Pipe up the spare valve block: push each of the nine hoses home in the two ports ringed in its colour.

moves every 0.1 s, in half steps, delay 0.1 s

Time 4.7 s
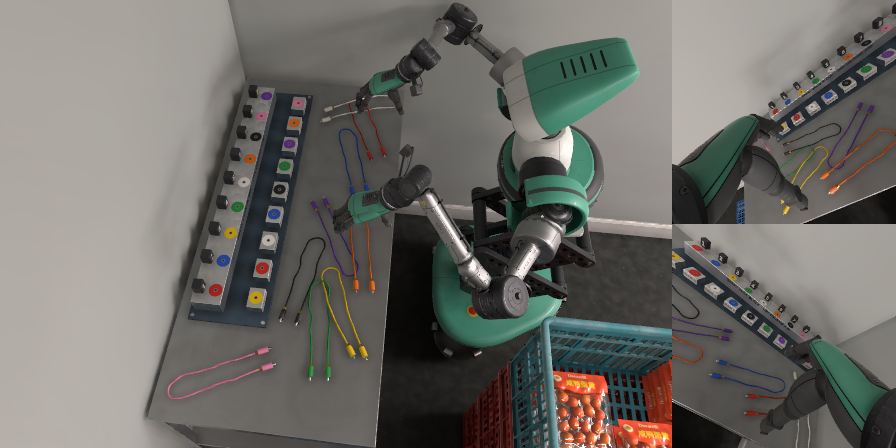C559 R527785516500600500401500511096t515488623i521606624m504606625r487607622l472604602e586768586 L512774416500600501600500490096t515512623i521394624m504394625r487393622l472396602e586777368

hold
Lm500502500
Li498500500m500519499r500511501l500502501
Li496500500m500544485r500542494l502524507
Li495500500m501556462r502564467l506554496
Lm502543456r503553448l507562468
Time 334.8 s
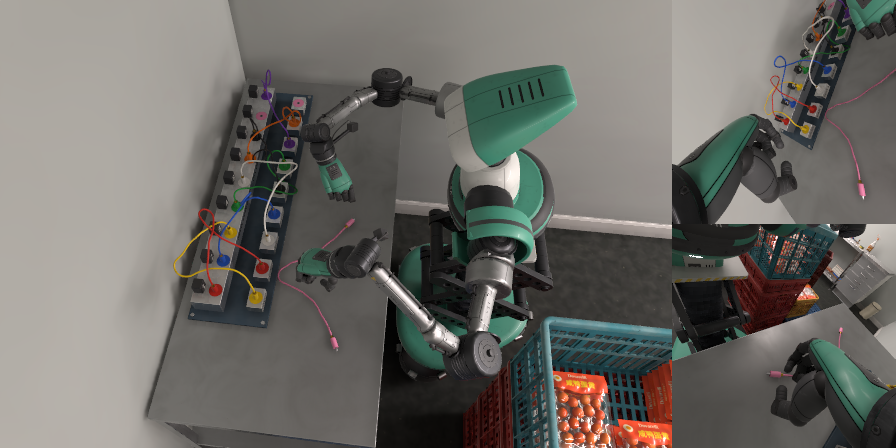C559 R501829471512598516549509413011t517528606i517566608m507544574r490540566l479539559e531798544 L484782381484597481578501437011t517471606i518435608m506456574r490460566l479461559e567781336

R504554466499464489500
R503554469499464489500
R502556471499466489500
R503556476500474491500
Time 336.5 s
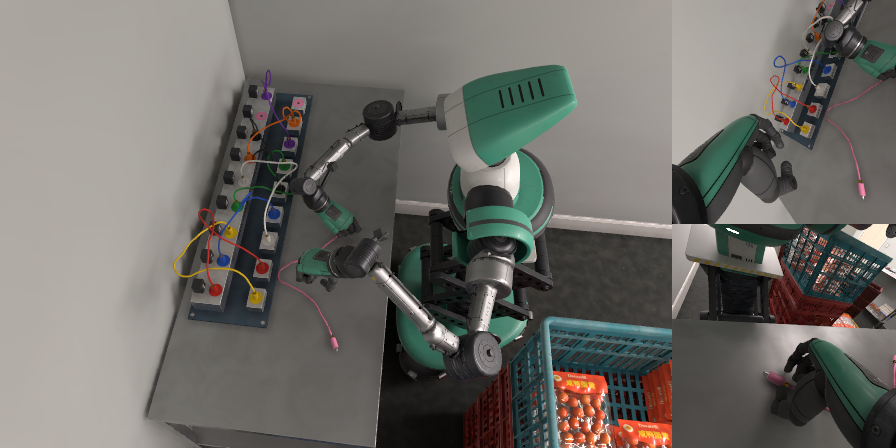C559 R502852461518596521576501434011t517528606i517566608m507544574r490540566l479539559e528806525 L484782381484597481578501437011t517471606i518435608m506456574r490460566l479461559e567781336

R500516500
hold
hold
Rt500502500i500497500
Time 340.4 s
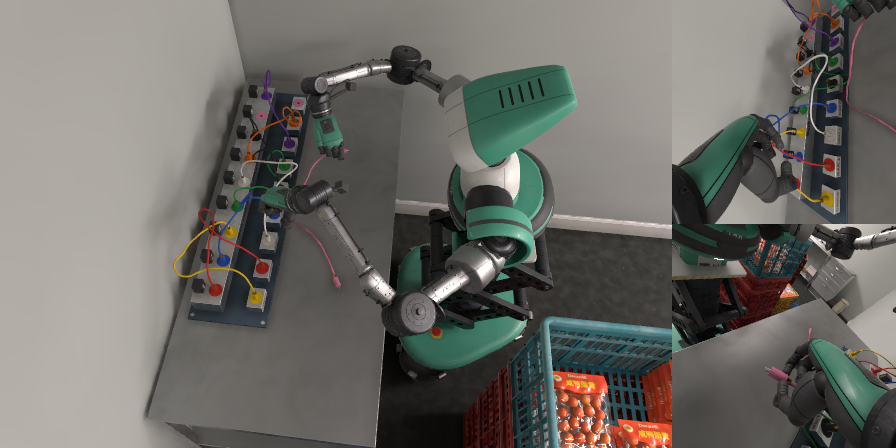C559 R494818509507600501524499403001t518536606i518558608m507545563r490543556l478542551e552792573 L456788431469593481555501417011t517471606i518435608m506456574r490460566l479461559e531776364

R473498604498512517500e546494534 L457506579497518506500
R470500603497508520500 L464508570497518506500
R464502600496504523500 L471506555497514506500
R458504598497502524500 L479504537498510505500
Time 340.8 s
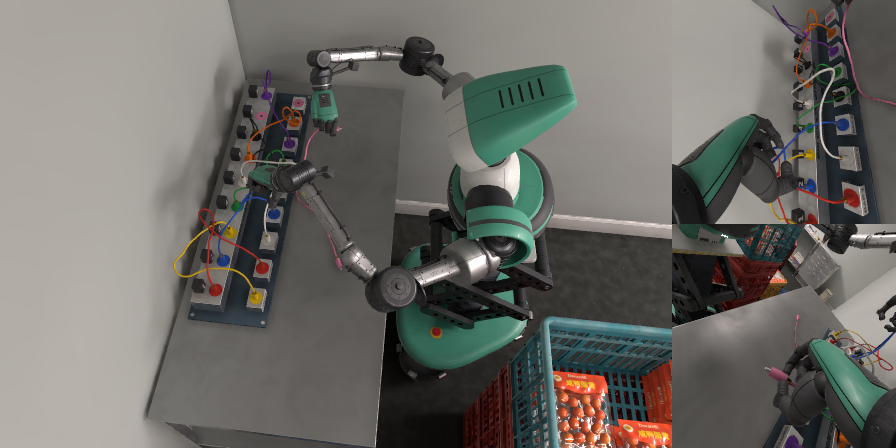C559 R487818534491600498516499401001t518536606i518558608m507545563r490543556l478542551e561792579 L446790448463591483544500410011t517471606i518435608m506456574r490460566l479461559e524775376

R454506594497502527500 L487500521
R448506588495502532500
R445510578497506536500
R443510566497508536500 L502500499
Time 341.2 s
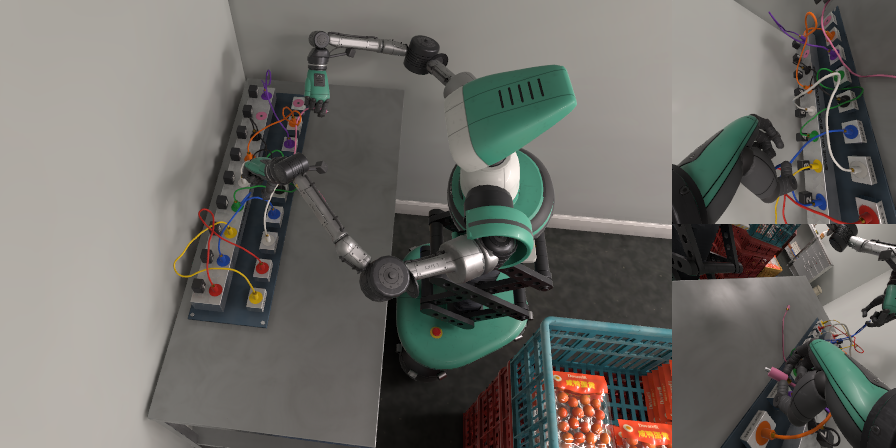C559 R476819552472596495514499401001t518536606i518558608m507545563r490543556l478542551e563793580 L444790451462591484542501409011t517471606i518435608m506456574r490460566l479461559e522775379

R444510552495510537500
R444510540496514539500
R448510529498516538500
R449510519500516537500
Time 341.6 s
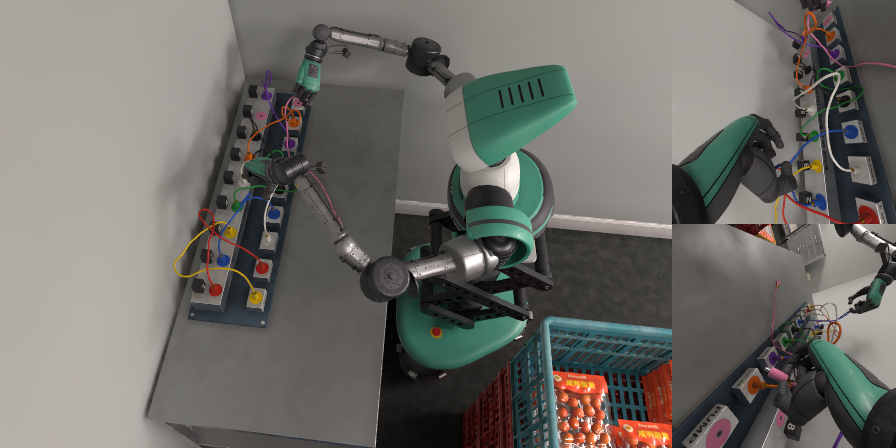C559 R463821562447585496506499400001t518536606i518558608m507545563r490543556l478542551e565796581 L444790451462591484542501409011t517471606i518435608m506456574r490460566l479461559e522776379

R448510513500516537500
R447512507502518536500
R443512500502518536500
R440514494503518535500
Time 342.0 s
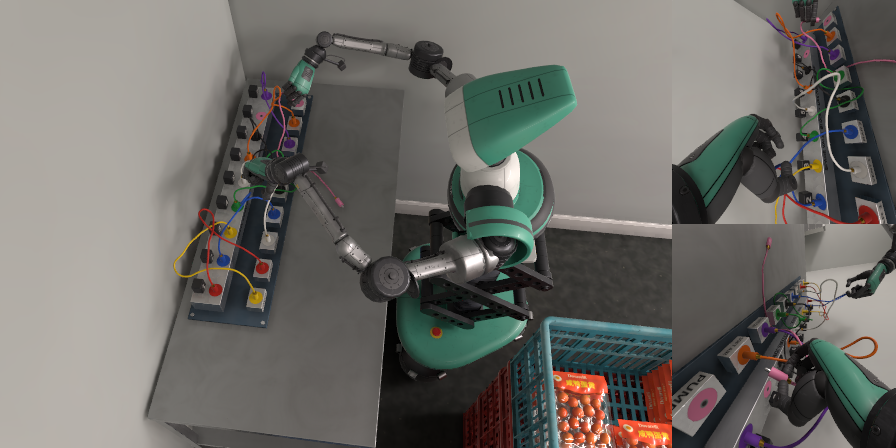C559 R451823566427568505494500400001t518536606i518558608m507545563r490543556l478542551e567800581 L444790451462591484542501409011t517471606i518435608m506456574r490460566l479461559e522776379

R430516489503518535500e486522487
R421518482504518532500t504527480
R427518479504514523500
R440514478503508514500
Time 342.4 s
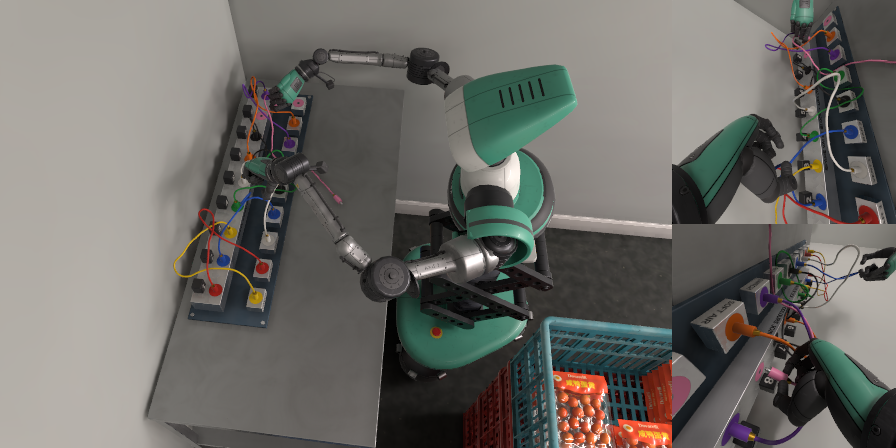C559 R435826564415550516481500402001t518536606i518558608m507545563r490543556l478542551e561805577 L444790451461591484542501409011t517471606i518435608m506456574r490460566l479461559e523775379

R460508486
hold
hold
hold
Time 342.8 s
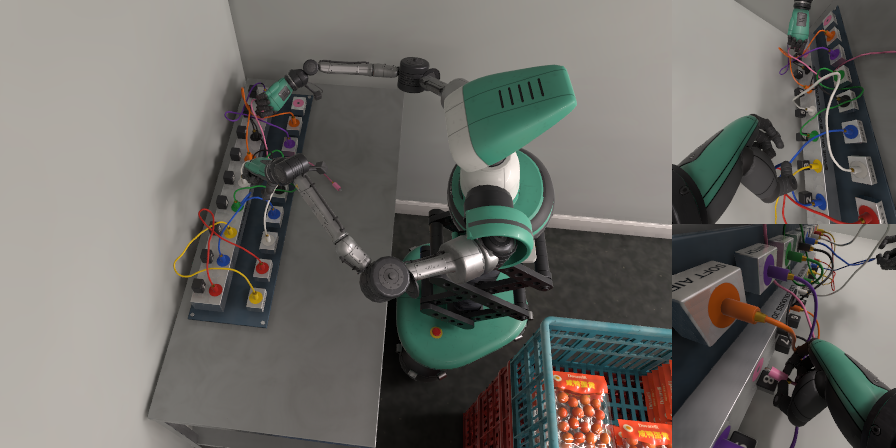C559 R429827562413546519479500402001t518536606i518558608m507545563r490543556l478542551e557807573 L444790451462591484542501409011t517471606i518435608m506456574r490460566l479461559e523775379

hold
R499500498
hold
R497500499
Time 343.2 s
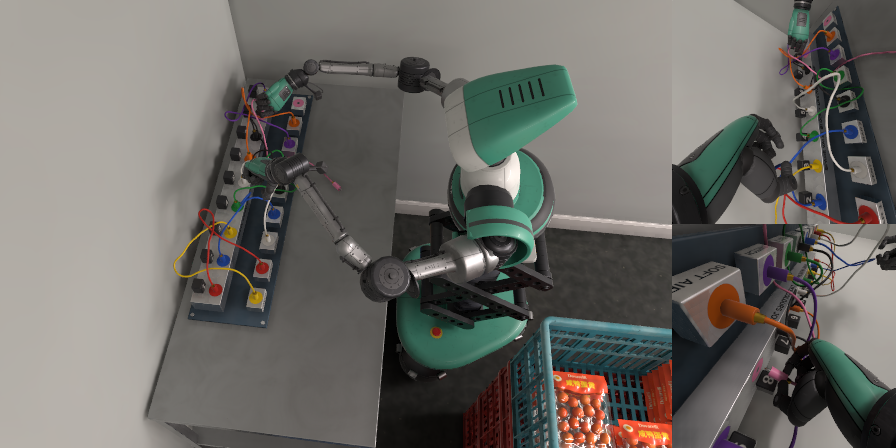C559 R428828562413546519479500402001t518536606i518558608m507545563r490543556l478542551e557807573 L444790451462591484542501409011t517471606i518435608m506456574r490460566l479461559e523775379

R490504503503500501500
R484510504505500502500
R488512502505502502500
R496512500
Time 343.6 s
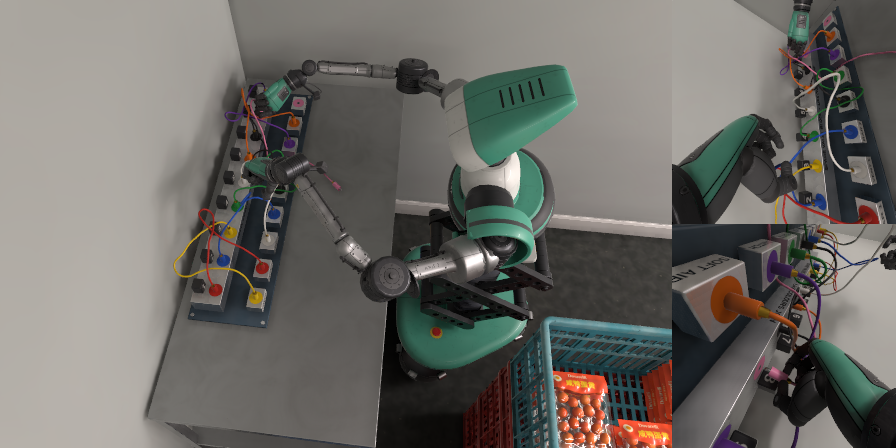C559 R426829562413545519479502402001t518536606i518558608m507545563r490543556l478542551e555807571 L444790451462591484542501409011t517471606i518435608m506456574r490460566l479461559e523775379

R500510500
R500508500
R502508499
R504510500497500499500
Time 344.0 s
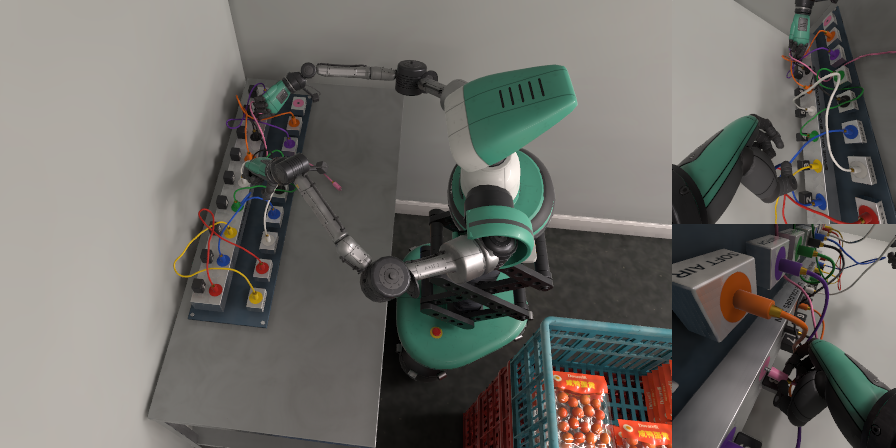C559 R426830563413544520478502402001t518536605i518558608m507545563r490543556l478542551e555808571 L444790451461591484542501409011t517471606i518435608m506456574r490460566l479461559e523775379

R507512501
R509514500496500500500
R511514499496500500500
R511514499496500500500
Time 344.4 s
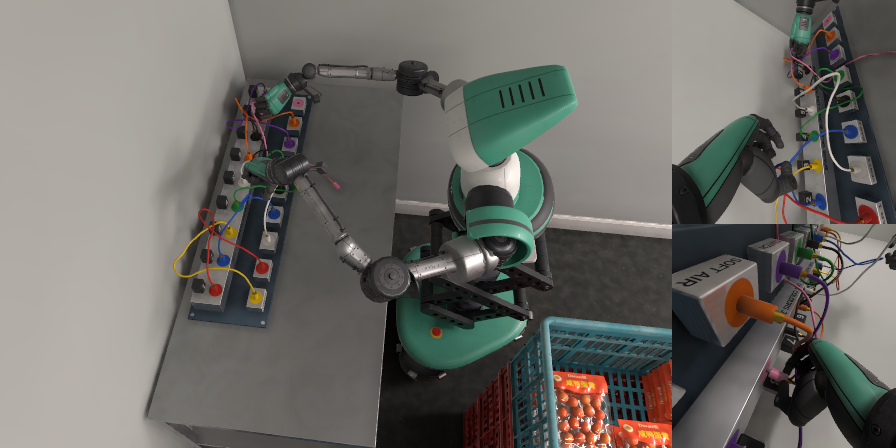C559 R427831562412544519478500402001t517536605i518558608m507545563r490543556l478542551e556809572 L444790451461591484542501409011t517471606i518435608m506456574r490460566l479461559e523775379

R506514499
hold
hold
hold
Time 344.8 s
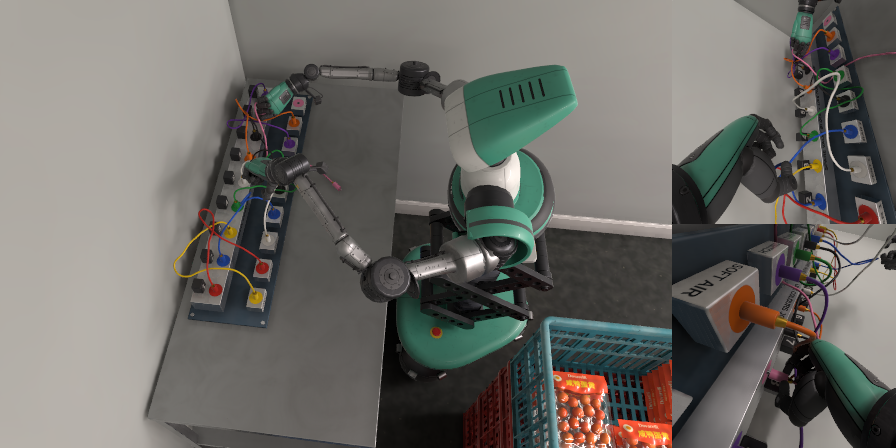C559 R428831562412544519478498402001t516536606i518559608m507545563r490543556l478542551e557810572 L444790451462591484542501409011t517471606i518435608m506456574r490460566l479461559e523775379

hold
hold
hold
R504512500
R504514500496498497500
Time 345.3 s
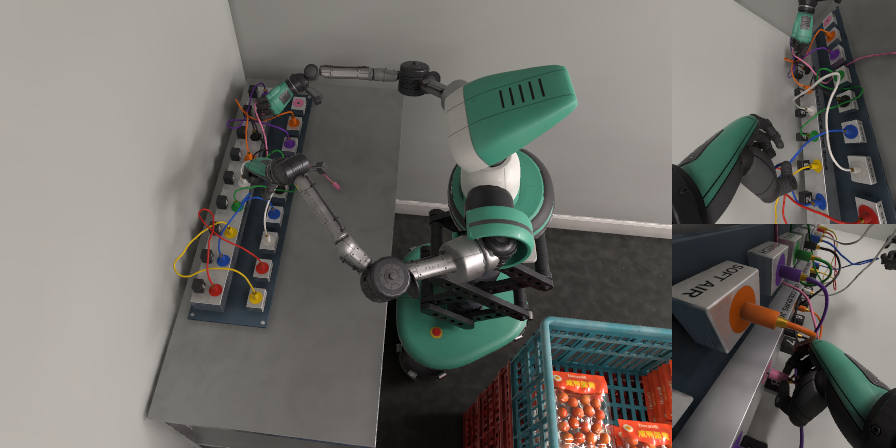C559 R428831562412544519478498402001t516536606i518559608m507545563r490543556l478542551e557810572 L444790451461591484542501409011t517471606i518435608m506456574r490460566l479461559e523775379

R507520501487498501500
R508526502480500502500
R506534503482500501500
R501538502487498501500
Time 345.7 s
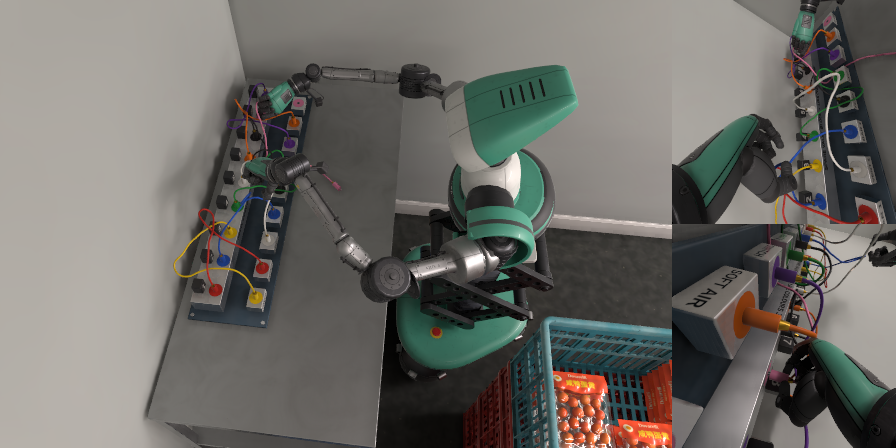C559 R429832563411543514478486403001t515536605i518559608m507545563r490543556l478542551e558813572 L444790451461591484542501409011t517471606i518435608m506456574r490460566l479461559e523775379

R498542501488498500500
R498538501490500499500
R501536502495500498500e501510497
R499536503496498497500
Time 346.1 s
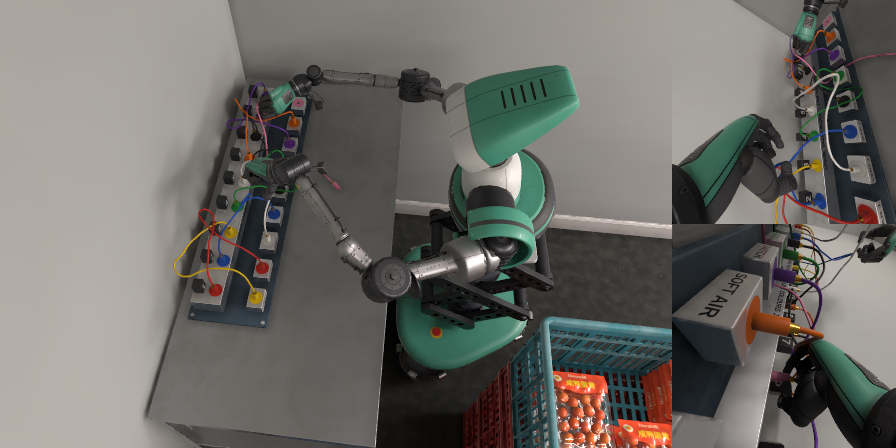C559 R429834562410542511479479405000t513537605i518560608m507545563r490543556l478542551e557815570 L445790451461591484542502409011t517471606i518435608m506456574r490460566l479461559e523775379

R499534503495498498500
R501528502498500497500
R500518500512500493500
R501510497523498492500
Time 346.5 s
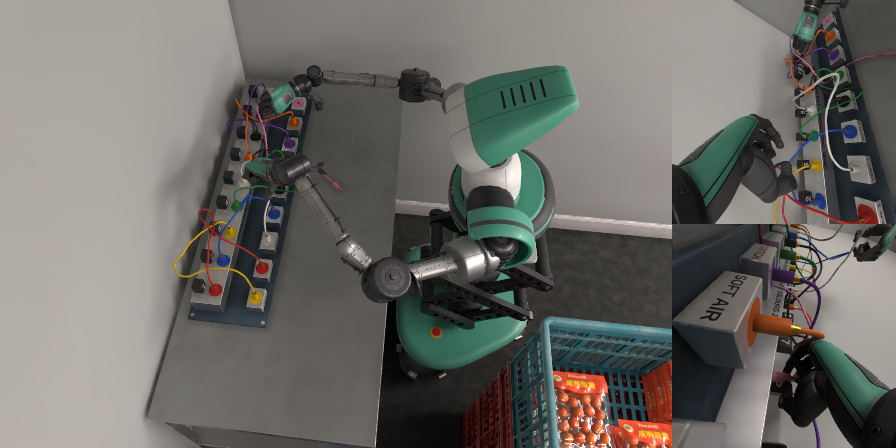C559 R429834563411543511479480404000t513537605i518560608m507545563r490543556l478542551e558814571 L444790451461591484542501409011t517471606i518435608m506456574r490460566l479461559e522776379

R503502496524498494500
R503498496518500495500
hold
R503500498
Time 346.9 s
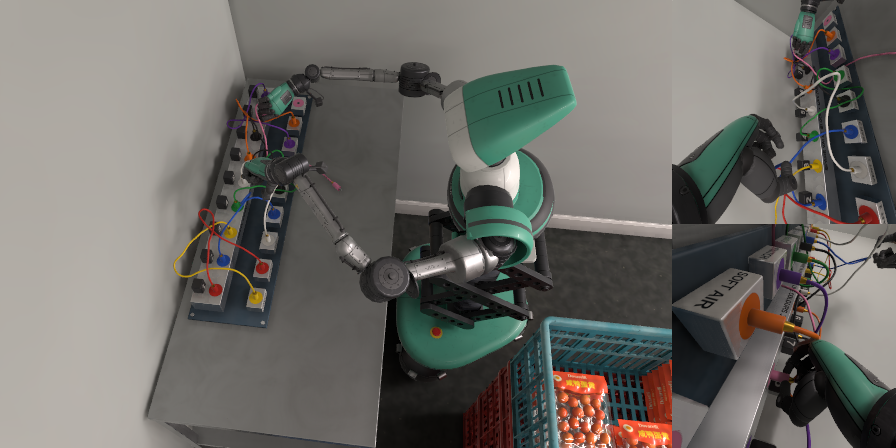C559 R429833562412545516478493403000t515537606i518559608m507545563r490543556l478542551e558811573 L444790451462591484542501409011t517471606i518435608m506456574r490460566l479461559e522776379

hold
hold
R502498499
hold
hold
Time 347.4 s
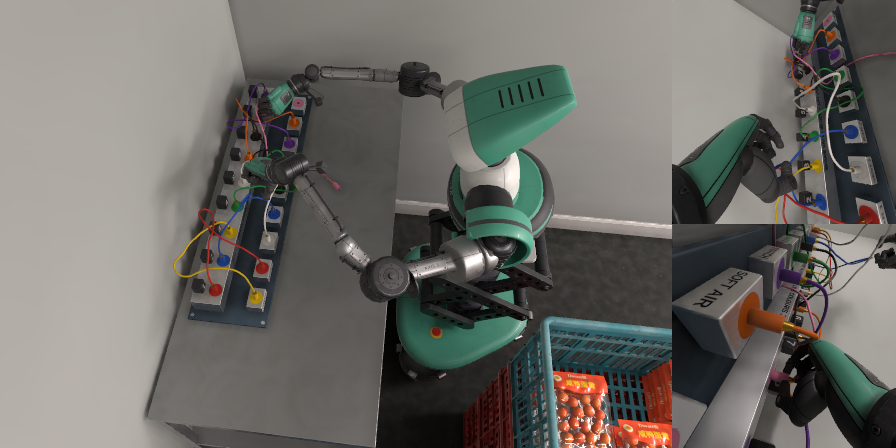C559 R429833562412545516479493403000t516537606i518559608m507545563r490543556l478542551e558811573 L444790451462591484542501409011t517471606i518435608m506456574r490460566l479461559e523775379

hold
R502498499
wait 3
Rt506526481i507472479
R503500498t504521487i505477484m500500502r500499501l500499501
R503502498t503507496i502491494m500499507r500498504l501498505
Rt502494500i500504499m499500508r500499506
Rt502492501i499507499r500499505l501498507
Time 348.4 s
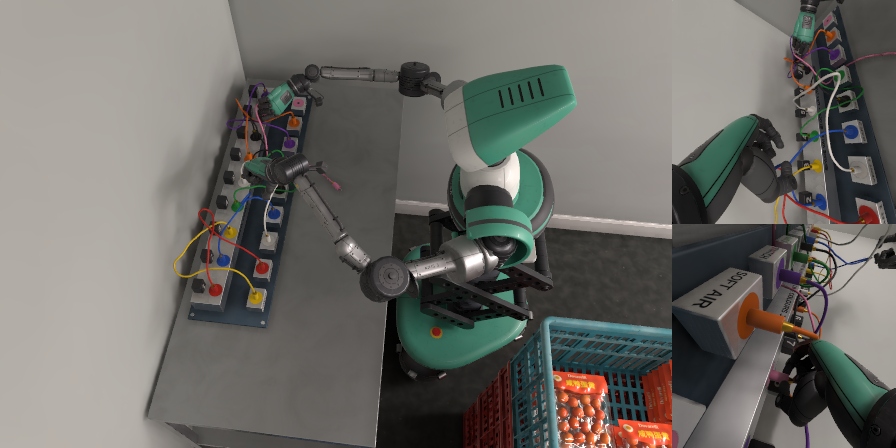C559 R429833562412545516478493403001t516535606i518559608m507544567r490541559l478540553e558811573 L444790451462591484542501409011t517471606i518435608m506456574r490460566l479461559e523775379

Rt502491502i499508500m500500502r500499503
Rt500495501i499506500m500500502r500500502l500500504
Rt500499500i500504500m500500502r500500502
Ri500502500m500499503r500500502
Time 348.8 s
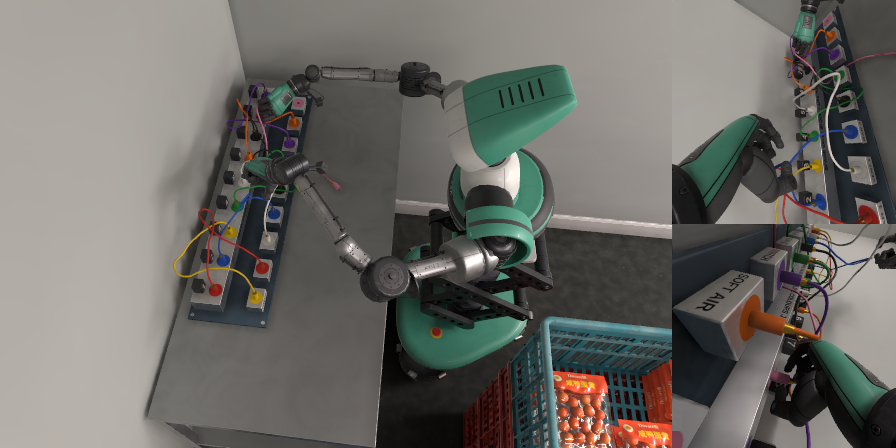C559 R429833562412545516479493403014t518527607i517567608m506544571r490541563l479539559e558811573 L444790451462591484542501409011t517471606i518435608m506456574r490460566l479461559e523775379

R502500499r500500502
Ri500499500
R500500500r500500501
R500498500i500498500
hold
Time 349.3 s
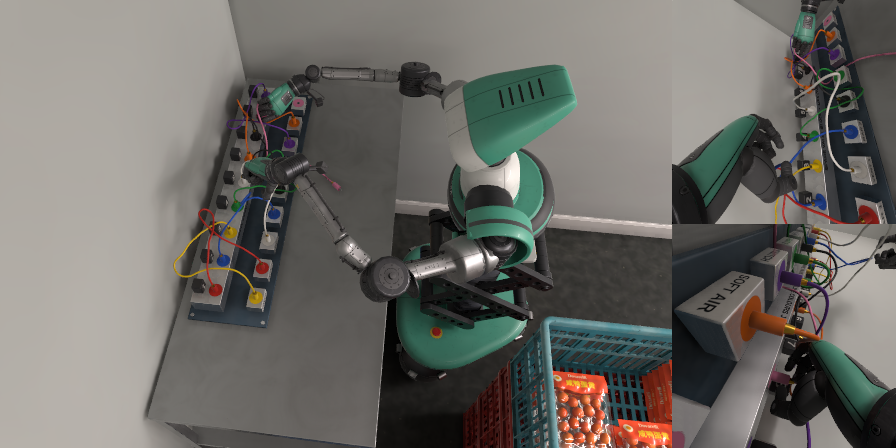C559 R429833562412545516479493403012t518528607i517566608m506543574r490541565l478539560e558811573 L444790451462591484542501409011t517471606i518435608m506456574r490460566l479461559e523775379

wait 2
Ri500499501r500499501
Re499520489
R500498500501498502500i500499500e497534481
Re495538478
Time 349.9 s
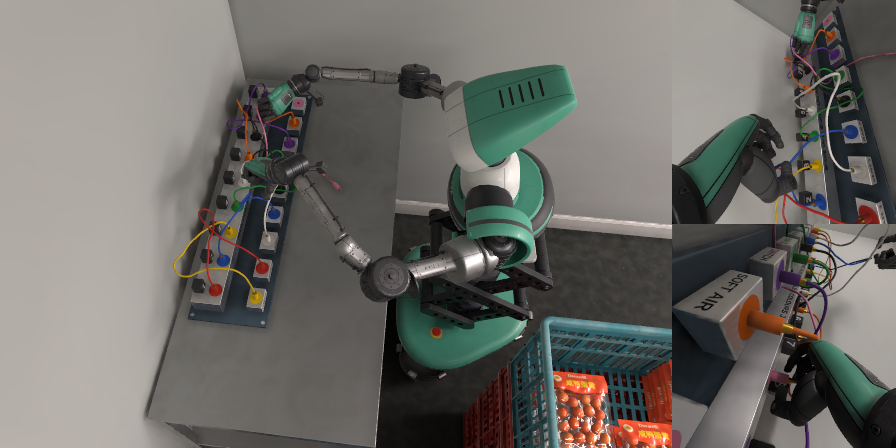C559 R429833562412545516479493402011t518528607i517566608m506543574r490540566l478539560e558814571 L444790451462591484542501409011t517471606i518435608m506456574r490460566l479461559e523775379

Re494536476
Ri500499500e492536473
Re490534469
Rr500501500e488534466
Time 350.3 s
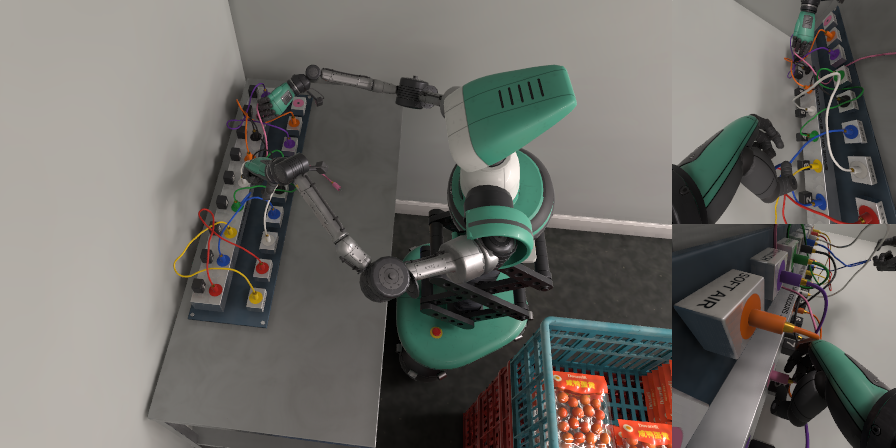C559 R429833562412544515480493402011t518528607i517565608m506543574r490540566l479539560e556822565 L444790451462591484542501409011t517471606i518435608m506456574r490460566l479461559e522776379

Re486532462
Re485528460
Re483524457
Ri500501500e482520460
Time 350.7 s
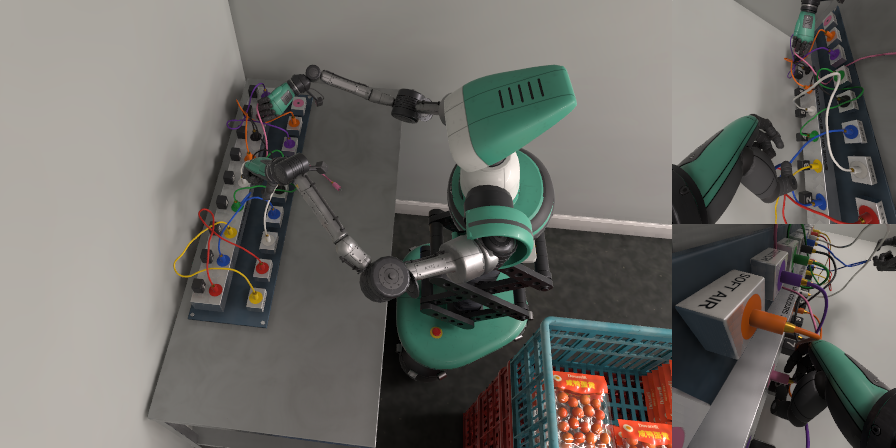C559 R429833562412544515480493402011t518528607i517565608m506543574r490540566l479539560e553828557 L444790451462591484542501409011t517471606i518435608m506456574r490460566l479461559e523775379

Ri500501499
hold
hold
hold
R529482502500500496500
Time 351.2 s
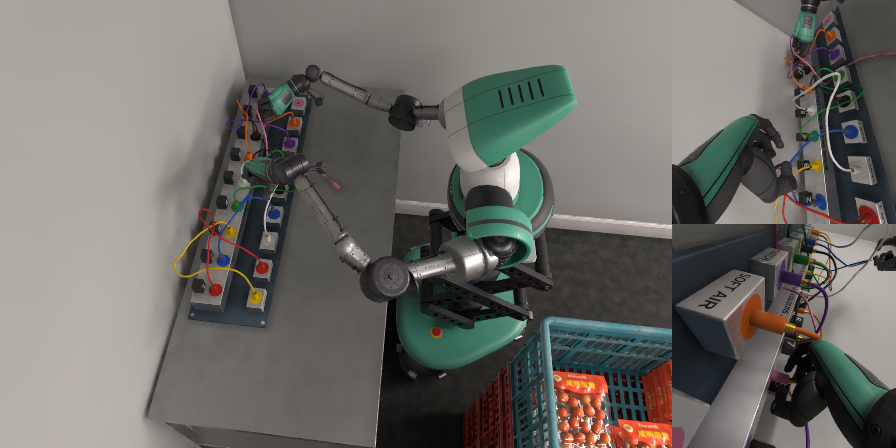C559 R429833562412544516479493402011t518528607i517566607m506543574r490540566l479539560e551829554 L444790451462591484542501409011t517471606i518435608m506456574r490460566l479461559e522776379

R558464506500500491500
R580452508499498482500
R589450508496496472500i500500501
R587454504495494466500
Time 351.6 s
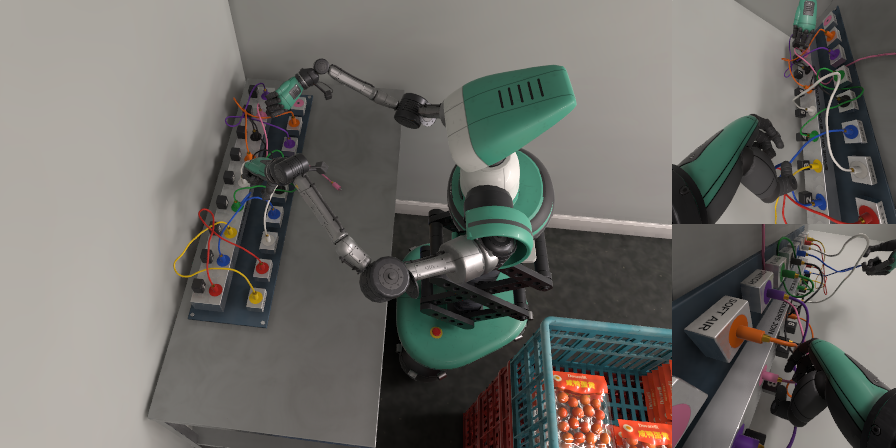C559 R442826563416553515479495402011t518528607i517566607m506543574r490540566l479539560e560830561 L444790451462591484542501409011t517471606i518435608m506456574r490460566l479461559e523776379

R581460501494494464500
R575466495495494462500e505472525
R571470493495492462500
R567474486495492462500
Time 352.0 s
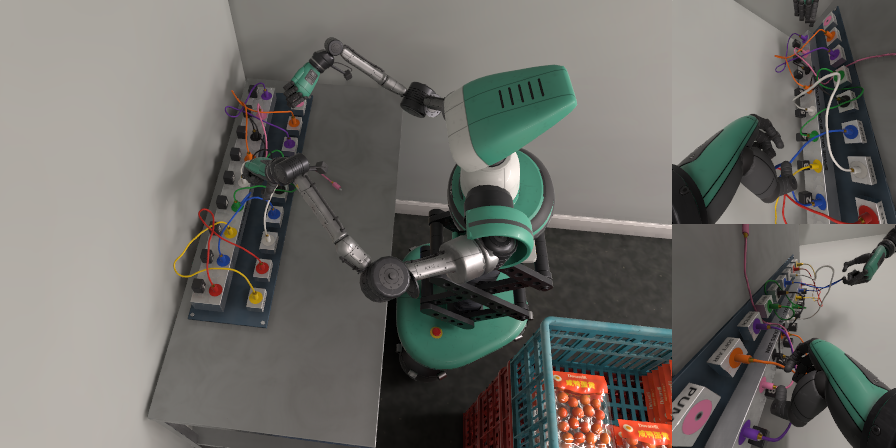C559 R461819563434575509483496402012t518528607i517566608m506543574r490540566l479539560e562825567 L444790451462591484542501409011t517471606i518435608m506456574r490460566l479461559e523775379

R566478479495492462500
R561482471496494459500
R559486465497494461500e493474513
R554490457497496461500e502470520
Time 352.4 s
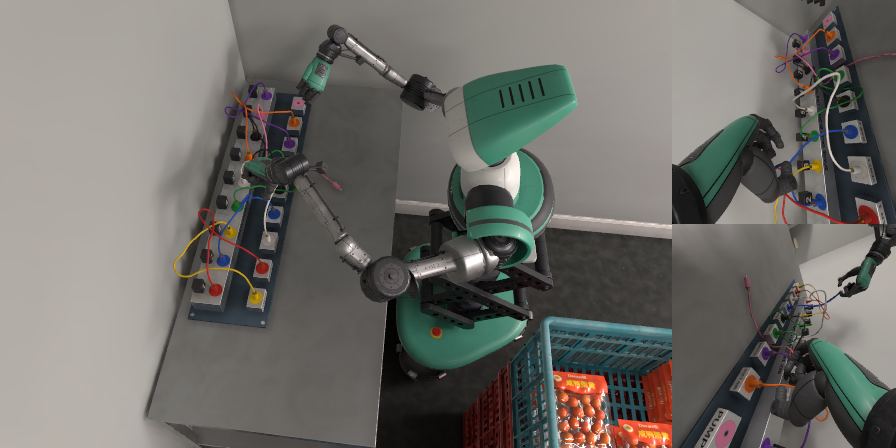C559 R474816558454589504486497401012t518528607i517566608m506543574r490540566l479539560e561820570 L444790451462591484542501409011t517471606i518435608m506456574r490460566l479461559e523775379

R548496451497498461500e504466523
R542498444495500462500e501466518
R535504439495502462500e495468512
R527508433495506462500e490470508
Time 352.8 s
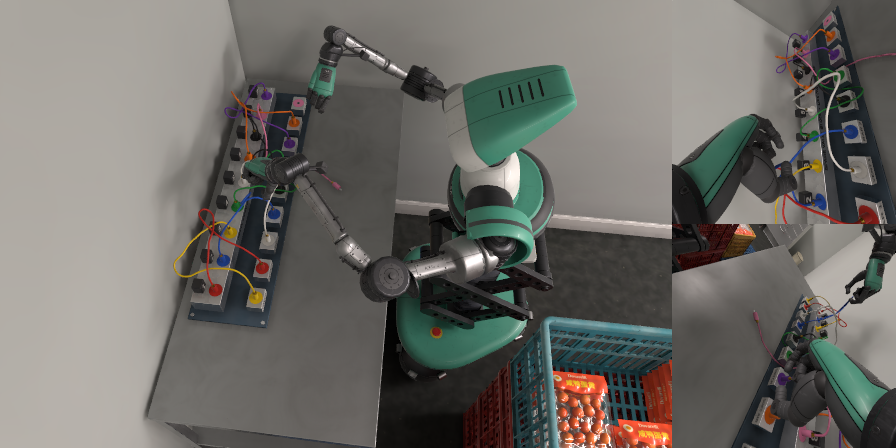C559 R485816547481598501486499401012t518528607i517566608m506543574r490540566l479539560e562813574 L444790451462591484542501409011t517471606i518435608m506456574r490460566l479461559e523775379

R523512430496508463500e487478501
R518514429494512464500e482492492
R513516429493516467500
R509520429492520470500
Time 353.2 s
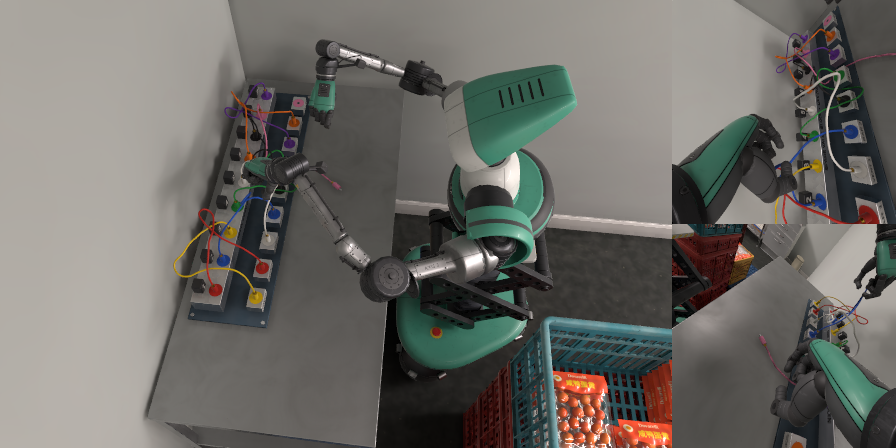C559 R490819532508600499479500402012t518528607i517566608m506543574r490540566l479539560e558811573 L444790451462591484542501409011t517471606i518435608m506456574r490460566l479461559e522776379

R506522433492524473500
R505528435491526475500
R505530438490528478500
R503534443491532480500
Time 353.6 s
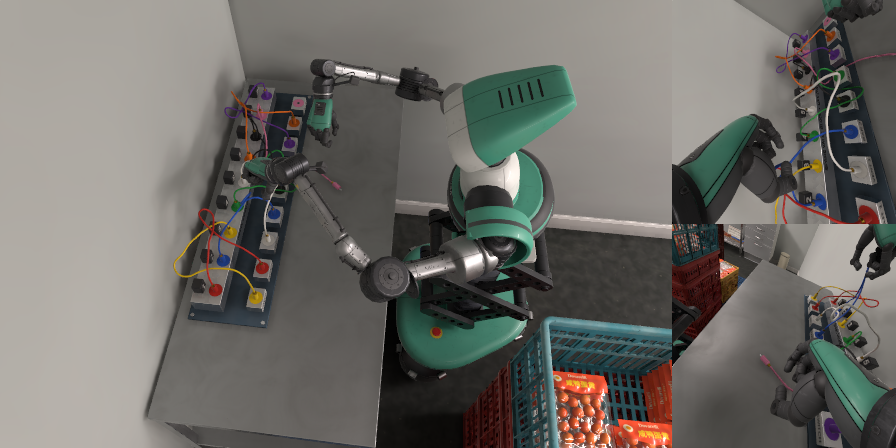C559 R492825515528595488459500409012t518528607i517566608m506543574r490540566l479539560e556816569 L444790451462591484542501409011t517471606i518435608m506456574r490460566l479461559e522776379

R502538446491534484500
R501546449490534487500
R502554453491534489500e527540494
R501566461492532490500
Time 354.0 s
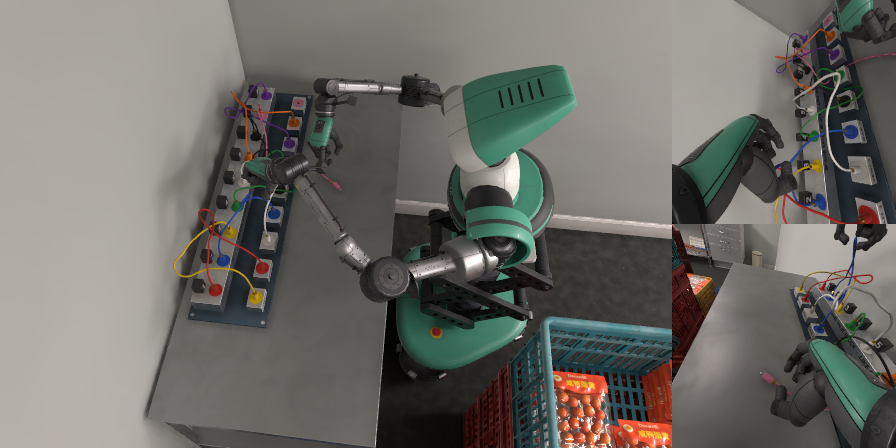C559 R492833505534591476441501420012t518528607i517566608m506543574r490540566l479539560e560823568 L444790451462591484542501409011t517471606i518435608m506456574r490460566l479461559e522776379

R500574468493528495500
R501568481496518497500
R502550492499510498500
R501526497
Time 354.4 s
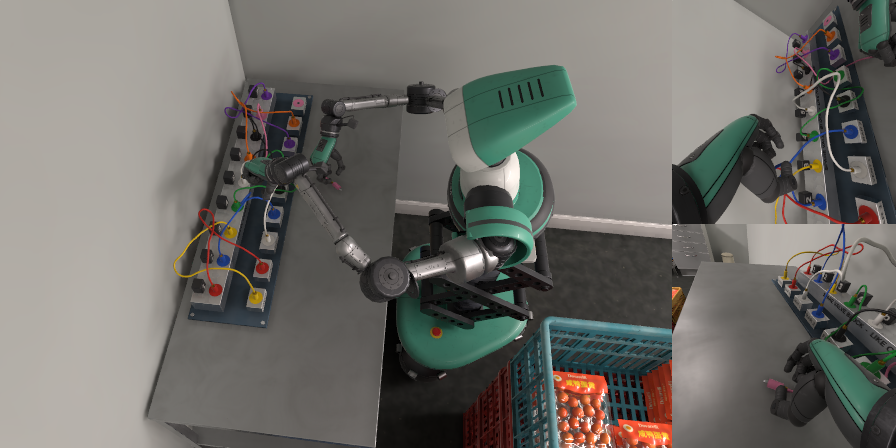C559 R492847499533588467428501431012t518528607i517566608m506543574r490540566l479539560e566829568 L444790451462591484542501409011t517471606i518435608m506456574r490460566l479461559e522776379

hold
R500500500
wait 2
R500502500498496501500
R501506502497494502500
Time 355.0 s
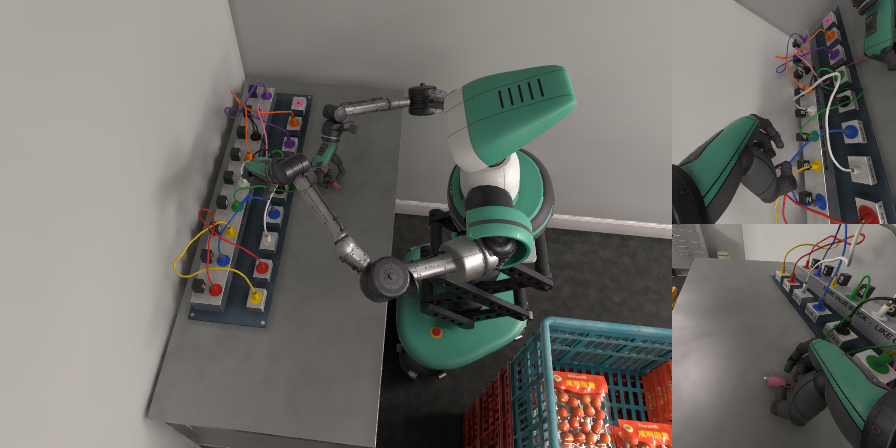C559 R492849499532588466427501431012t518528607i517566608m506543574r490540566l479539560e566829567 L444790451462591484542501409011t517471606i518435608m506456574r490460566l479461559e522776379

R503510501
R500514500
R500516500
R500516500
